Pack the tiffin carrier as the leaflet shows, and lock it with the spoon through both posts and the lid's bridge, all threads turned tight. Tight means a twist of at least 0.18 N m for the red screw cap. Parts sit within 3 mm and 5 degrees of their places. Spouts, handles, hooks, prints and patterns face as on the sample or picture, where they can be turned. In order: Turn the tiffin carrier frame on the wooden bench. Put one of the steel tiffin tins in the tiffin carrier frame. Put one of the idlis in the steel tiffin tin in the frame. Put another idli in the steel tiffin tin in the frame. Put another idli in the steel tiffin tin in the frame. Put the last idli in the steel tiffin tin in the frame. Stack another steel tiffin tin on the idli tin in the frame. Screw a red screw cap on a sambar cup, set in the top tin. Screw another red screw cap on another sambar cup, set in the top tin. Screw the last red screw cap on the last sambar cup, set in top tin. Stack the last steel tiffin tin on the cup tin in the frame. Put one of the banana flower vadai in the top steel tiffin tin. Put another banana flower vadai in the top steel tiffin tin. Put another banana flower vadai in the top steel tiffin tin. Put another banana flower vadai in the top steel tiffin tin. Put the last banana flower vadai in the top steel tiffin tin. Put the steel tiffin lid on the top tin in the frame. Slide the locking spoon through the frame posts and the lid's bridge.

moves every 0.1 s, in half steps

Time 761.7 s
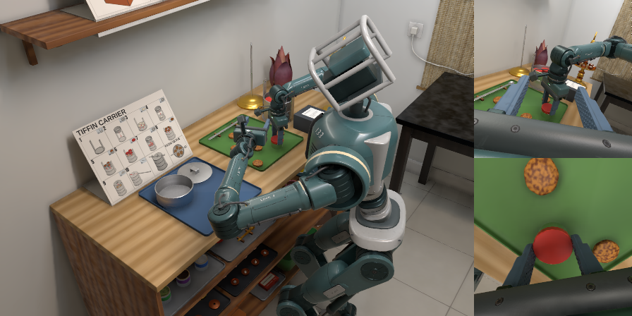C535 R538753649501600500470500595052e607682672 L516699600529500596596500471068e489703473

R498508501501606502500e502498499
R498508501500608500500e499496498
R498508501500608500500e497498500
R498508501500606500500
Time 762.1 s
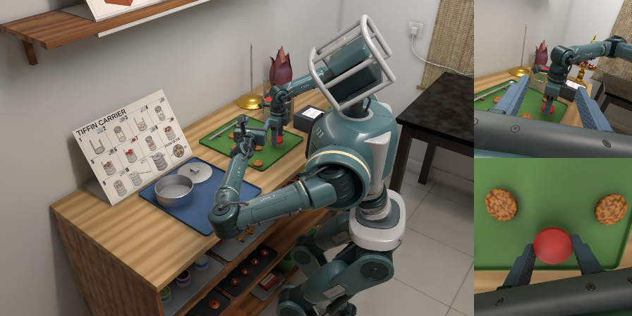C535 R538753649501600500554500584052e607682672 L516699600529500596596500471068e489703473

R500508503500606500500
R500508503500606500500
R500508503502608499500
R501508502502608499500
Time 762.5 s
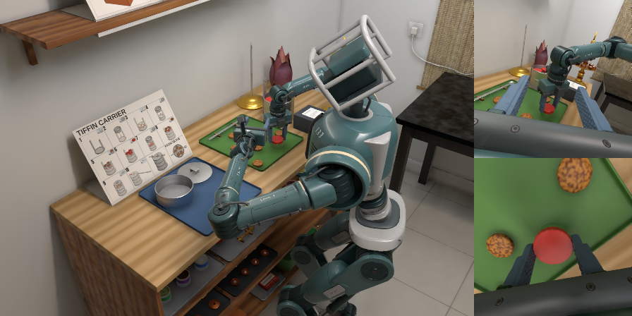C535 R538753649501600500597499523052e607682672 L516699600529500596596500471068e489703473

R501508502500606500500e499498498
R501508502500608500500e499496498
R501508502502608499500e497498500
R501508502502604499500e497502500
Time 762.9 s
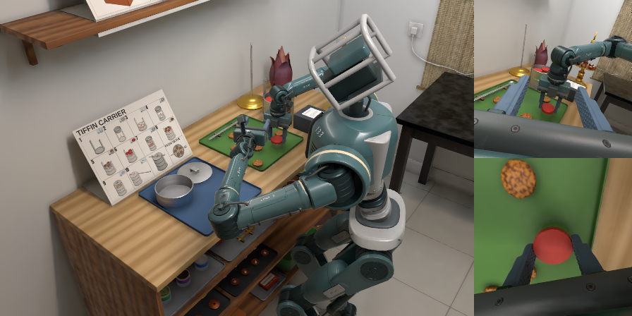C535 R538754649500600500585500448052e607682672 L516699600529500596596500471068e489703473

R501508502500588500500e499502498
R501508502500566500500e499500498
R501508502499538498500
hold
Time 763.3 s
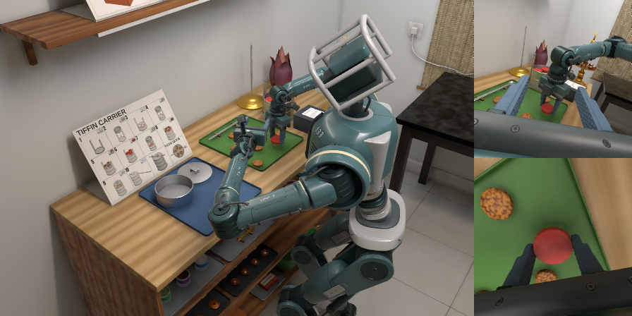C535 R538754649500600500558499419052e607682672 L516699600529500596596500471068e489703473

hold
R500488500502496499500
R499466498502486499500
R494442495500466500500
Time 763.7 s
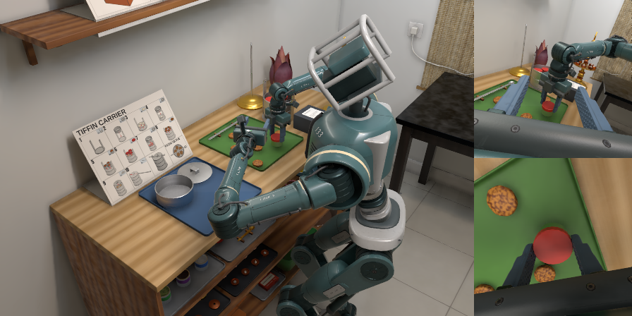C535 R538749649501600500564500423052e608682672 L516699600529500596596500471068e489703473

R491432489500448500500
R490434487500440500500
R489440489500436500500
R489444489500434500500
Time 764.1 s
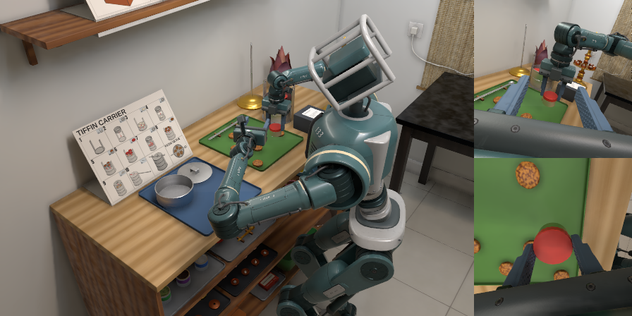C535 R536735647500600500591500459052e606679672 L516699600529500596596500471068e489703473

R490446487500434500500
R490446487500434500500e483476498
R489448489500434500500 L501500504
R489448489500434500500 L508500524
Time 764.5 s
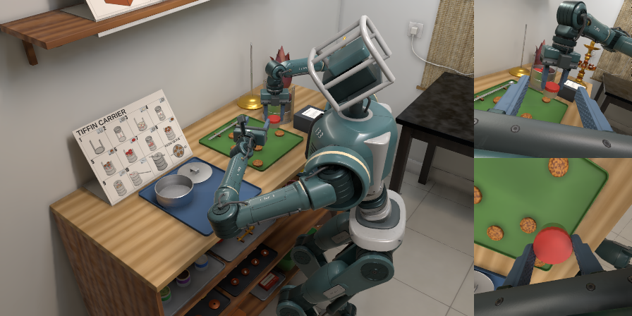C535 R534725644500600500600500501052e603675672 L516699600529500596596500471068e489703474

R489450489499434498500 L515498549
R489450489500434500500 L526500579
R489450489500434500500 L530500598
R490450487500434500500 L533500601
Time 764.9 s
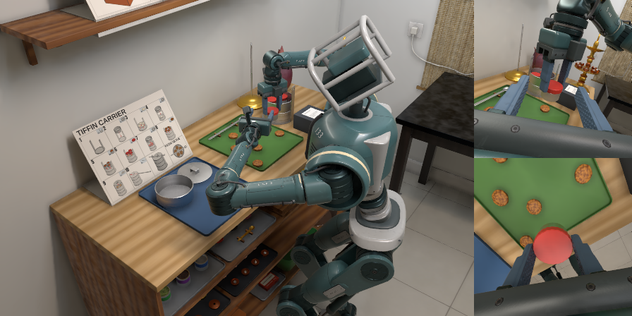C535 R531713642501600500585500553052e598672672 L521699618529500596596500471068e486698490

R490450487500434500500 L531500595
R489448489500434500500 L525500582
R489448489500434500500 L522500571
R490450487500434500500e481476495 L521500560
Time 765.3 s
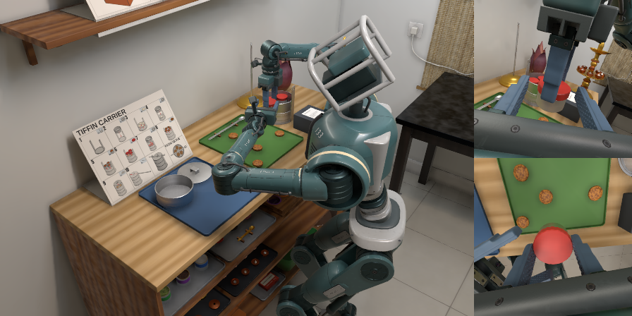C535 R529702639500600500550500587052e593668671 L527699635529500596596500471068e489695509

R490452487500438500500e482474493 L518502549
R493462491500450500500e485480494 L509502528
R495474494500466500500
R498486497500482500500
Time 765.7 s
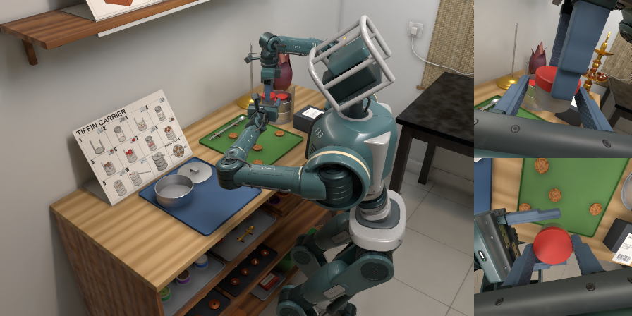C535 R527695637500600500521500598052e590663670 L528699641528500596596500472068e492695516

R499494498
hold
hold
L502500499500500500490
hold
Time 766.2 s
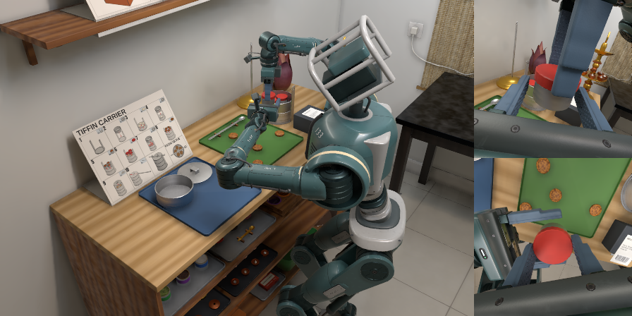C535 R527694637500600500518500598052e590663670 L528699640528500596596500472063e492695516

hold
hold
L500500500500500500460
L500500500500500500460
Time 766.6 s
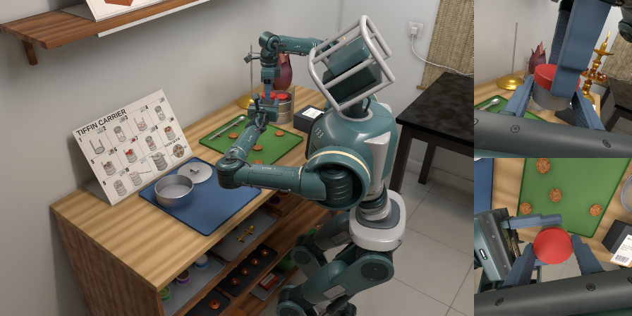C535 R527694637500600500518500598052e590663670 L528699640528500596596500472054e492695516

L500500500500500500460
L500500500500500500490
R498500501500504500500 L500500500500500500490
R498500501500522500500 L500500500500500500490
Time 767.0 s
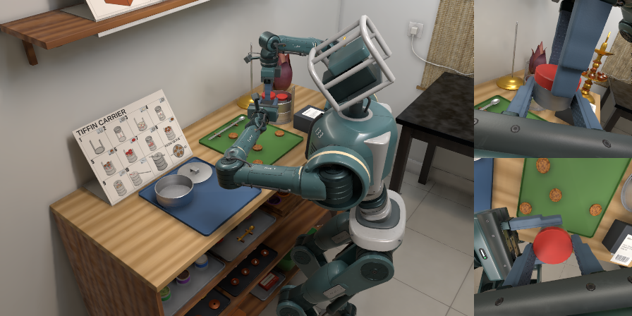C535 R527694637501600500519500598052e590663670 L528699640528500596596500472049e492695516

R500500500500544500500
R500500500500568500500
R500500500500586500500
R500500500500592500500e507492499
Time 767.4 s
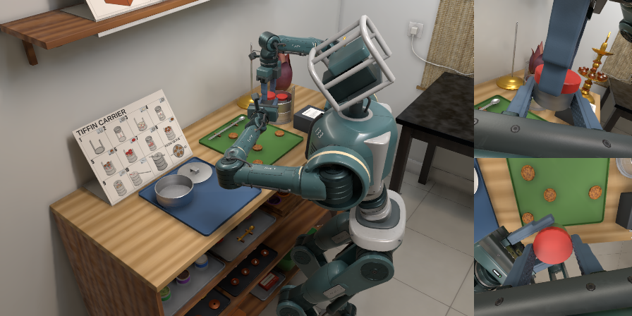C535 R527694637501600500561500579052e590663670 L528699640528500596596500472049e492695516

R500500500501594502500
R500500500500596500500
R500500500500596500500
R498500501500596500500
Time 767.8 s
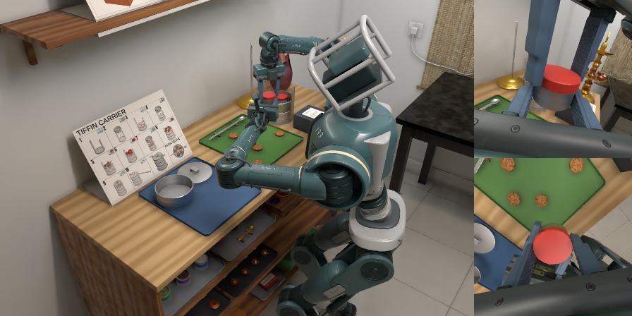C535 R527694637500600500598500521052e591662670 L528699640528500596596500472049e492695516

R500500500500594500500e505488496
R500500500500596500500
R500500500500594500500 L500498500
R498500501500582500500
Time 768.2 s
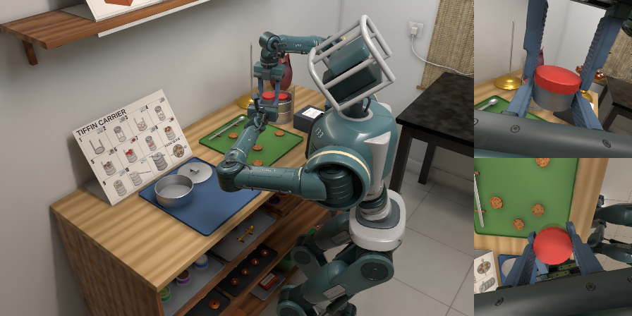C535 R527695637501600499590499457053e592660669 L529699640531500595595500469050e492698516

R498500504501566502500
R498500504501540502500
hold
hold
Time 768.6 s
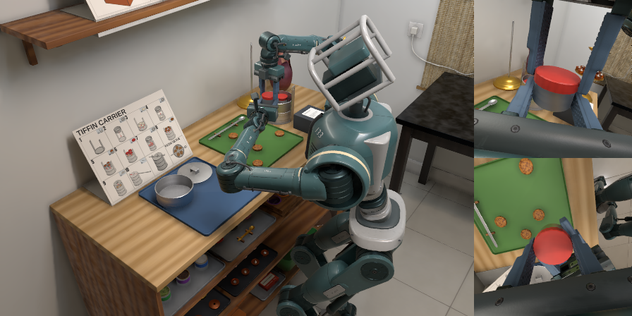C535 R527694637501600499575499434052e592660669 L529699640531500595595500469049e492698516

hold
L498500501500494500519
hold
R500500500 L498502501500494500500
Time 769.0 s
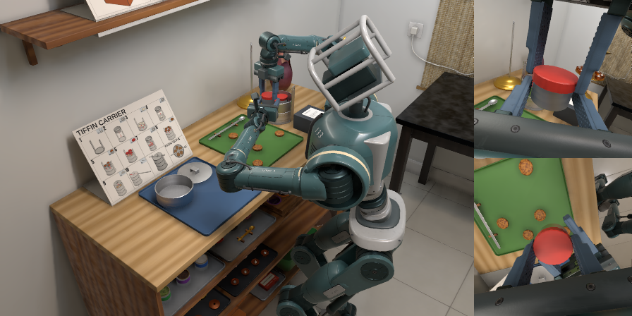C535 R527695637500600499573499431052e592660669 L529699640530500595595500470063e492697516

hold
L498500497
L492500481
L485500458
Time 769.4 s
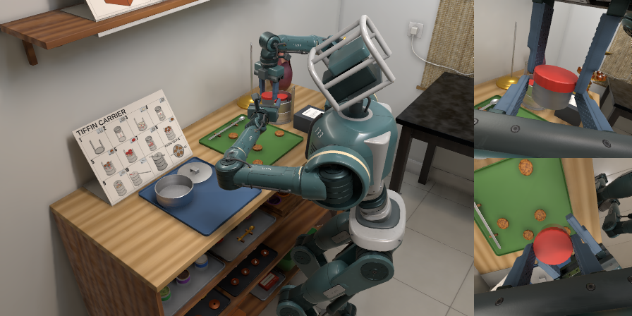C535 R527695637500600499573500431052e592660669 L528699639529500596596500471068e491695514

L476500433
R498500501500498500500 L472500415
R499502508502486499500 L471500406
R498506520502470499500 L469500405
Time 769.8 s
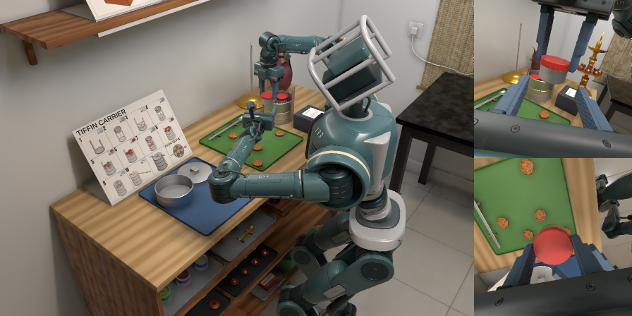C535 R527695638500600499574500433052e592660669 L523699624528500596596500472068e487695497

R495508529500452500500 L468500403
R494512538500438500500 L470500409
R493512541500432500500e511510504 L476500427
R495514542500430500500 L482500448
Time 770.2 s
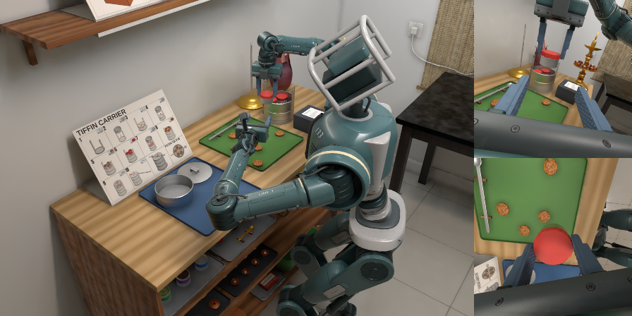C535 R526697644501600500594499465052e593663670 L517699605528500596596500472068e488701477

R495512542501432502500 L492500473
R495514542500432500500 L497502492
R493512543500430500500
R492512542500430500500
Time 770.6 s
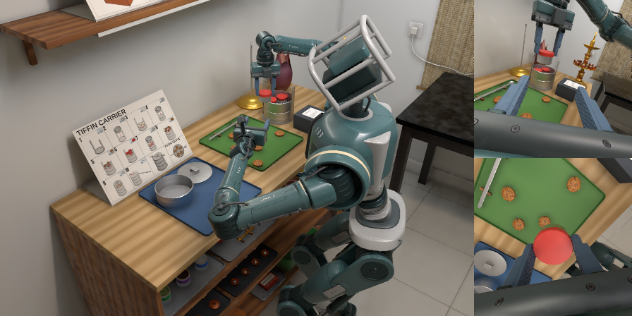C535 R525700653501600499599499515052e594666671 L516699600529500596596500471068e489704473

R493512541501430502500
R496512541501430502500
R496512541500430500500e506504501
R498512540500430500500e506502501
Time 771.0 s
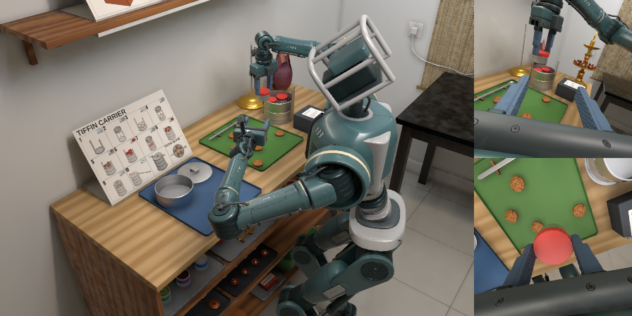C535 R524703663500600499574500567052e595668671 L516699600529500596596500471068e489704473

R499512538501432502500e506504501
R503514540500432500500
R505512539500430500500
R508512537500430500500
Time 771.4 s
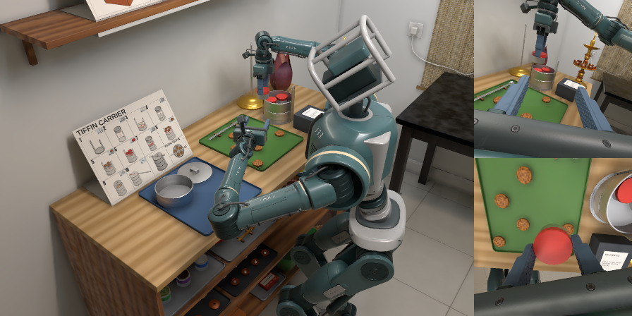C535 R524706671500600499539501592052e596669672 L516699600529500596596500471068e489704473

R510514535500430500500
R511512537501432502500
R513512536501430502500
R516512533502430499500
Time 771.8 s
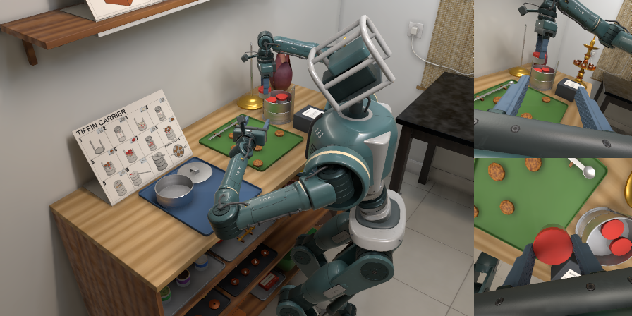C535 R526709680500600500482500598052e598672672 L516699600529500596596500471068e489704473

R517514535502430499500
R519514534500432500500
R521512534500432500500
R525512532500430500500
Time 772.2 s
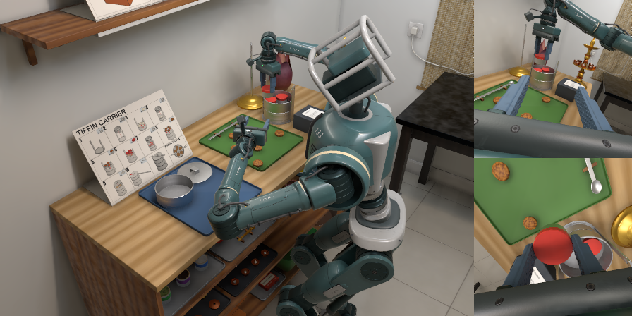C535 R530712687500600500436500577052e601674672 L516699600529500596596500471068e489704473

R526512530500430500500e522504498
R527512532500430500500
R527512532500430500500
R529514531500432500500
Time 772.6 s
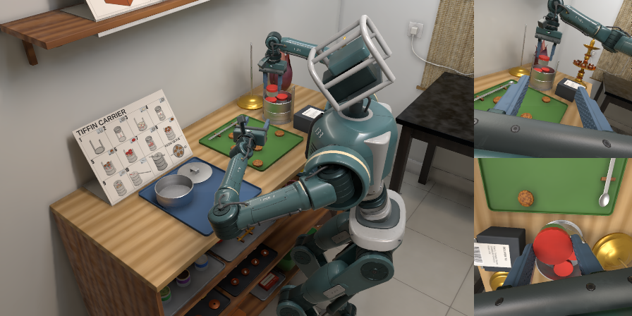C535 R535714693500600500409500541052e606676672 L516699600529500596596500471068e489704473

R529514531500430500500
R529512531500430500500
R527514532502430499500
R527516532500430500500
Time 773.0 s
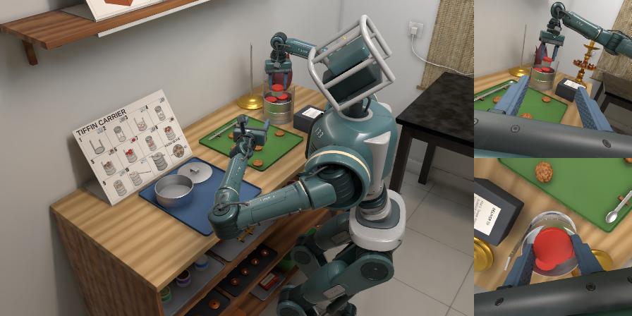C535 R542718700500600500401500485052e609678672 L516699600529500596596500471068e489704473

R528520529500432500500
R526524528500436500500
R520528522502450499500
R514530515500468500500
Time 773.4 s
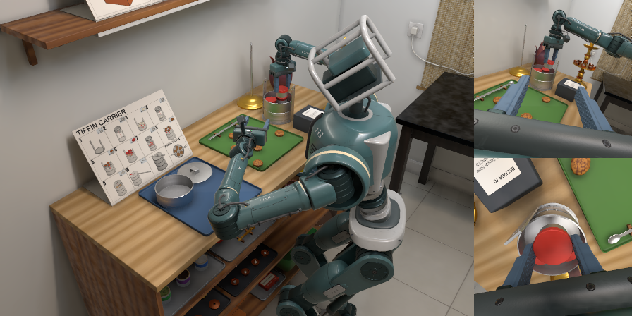C535 R548723706501600500418500443052e612680671 L516699600529500596596500471068e489704473

R506518505500486500500
R501506502500496500500
hold
hold
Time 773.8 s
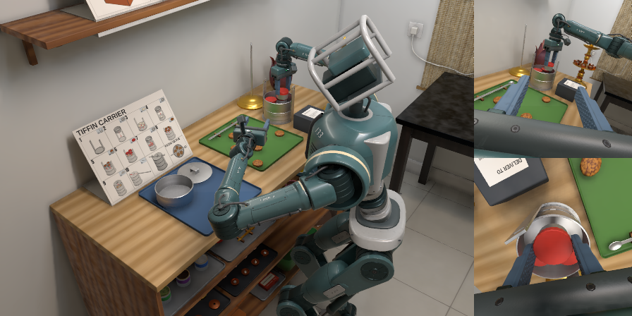C535 R548725707501600500421500438052e613681671 L516699600529500596596500471068e489704473

hold
hold
hold
R500500497
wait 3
R500518500500502500500
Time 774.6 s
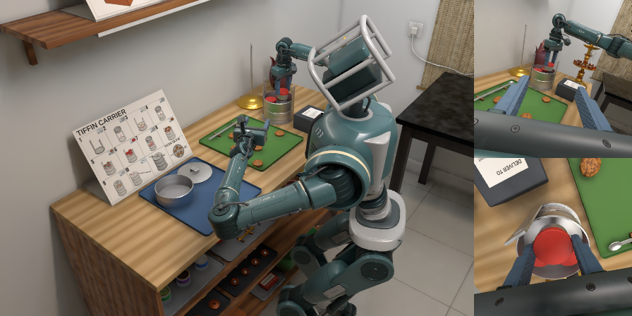C535 R548725707501600500421500438052e613681671 L516699600529500596596500471068e489704473

R501540502500506500500
R501550502
R500548500
R500536500
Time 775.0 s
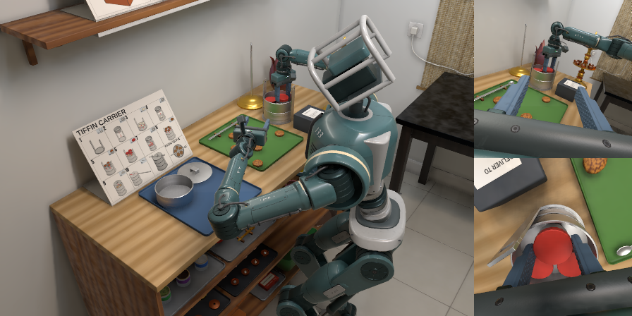C535 R549735707501600500420500440052e614682671 L516699600529500596596500471068e489704473

R500526500
R500518500500502500500
R500516500500502500510
R500510500500500500505
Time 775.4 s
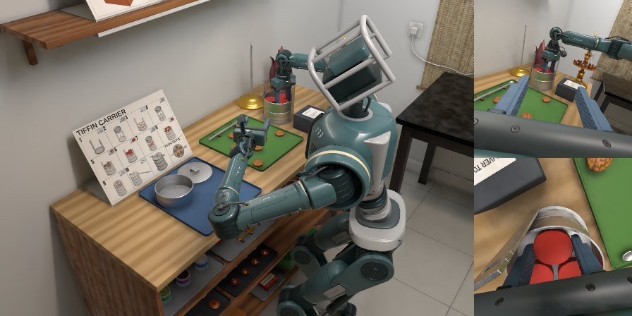C535 R549740707501600500419500441055e614683671 L516699600529500596596500471068e489704473

hold
hold
hold
hold
R500476500 L488500479498500494500
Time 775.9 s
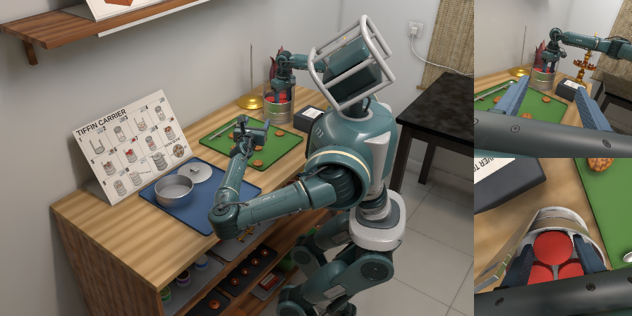C535 R549740707501600500419500441057e614683671 L516699600529500596596500471068e489704473

R498450497 L476500456496500488500
R484436479 L462500428494500479500
R468440459500498500500 L453502413493500475500
R451462437 L447502402491500472500e543516409
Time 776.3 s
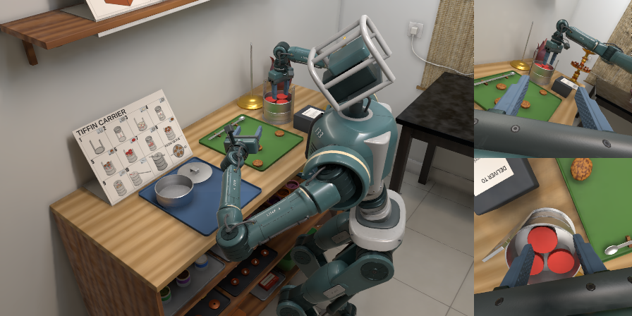C535 R545729703501600500420500440057e612681671 L508699586529500596595486472068e495710459

R439488421500496500465e471482505 L446502400491500472500e544502410
R433506413 L446500400492500471500
R431508411500496500500 L444500399491500469500
R434512412 L446500400490500470500
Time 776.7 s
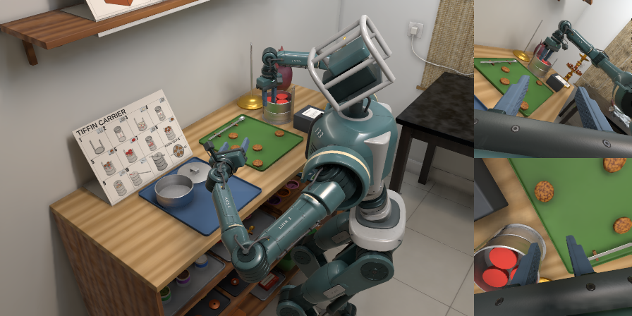C535 R530728683501600500422501438034e605678672 L496699562528500596588461474068e505709441

R433512413498496501500 L447502402491500472500
R431512411 L446502400492500471500
R431510411500496500500e431478495 L446502400492502471500
R433510413500496500500e427476491 L447500402492502471500
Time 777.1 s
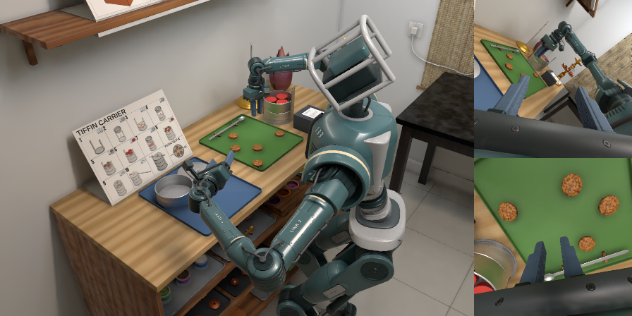C535 R515730664501600501423501436022e591674672 L484699540529500596578442477068e514704430

R433510413e423480486 L449500408491500472500
R433512413498496501500e420486481 L458502426493500478500
R433510413e419488477 L471500449496500485500
R434512412500496500500e417490471 L485500474498500491500
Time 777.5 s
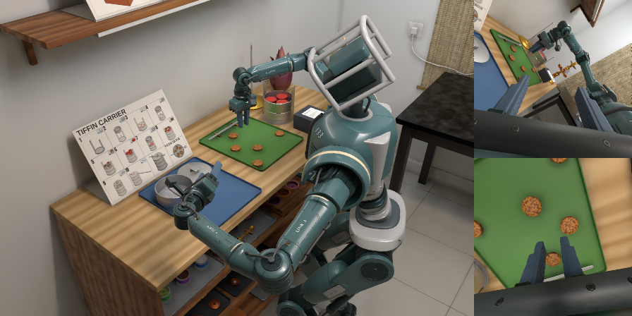C535 R501733645501600500425501434022e574670668 L477699526528500596568430479068e518700425

R433510413500496500500e413492463
R433512413e417494458
R433512413500496503500
R433510413
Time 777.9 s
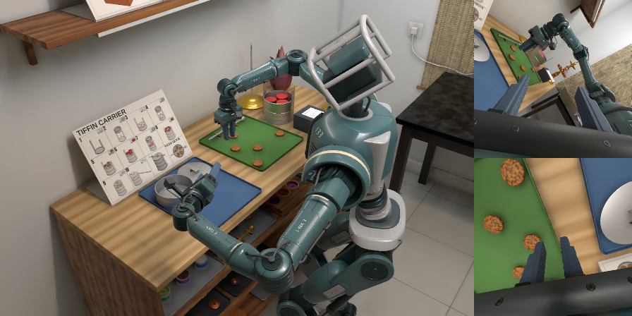C535 R486735626500600501427501432022e555669659 L476699526529499596568429479068e518699425

R433510413500496500500
R433510410500496500500
R433510413
R434510415498498501500
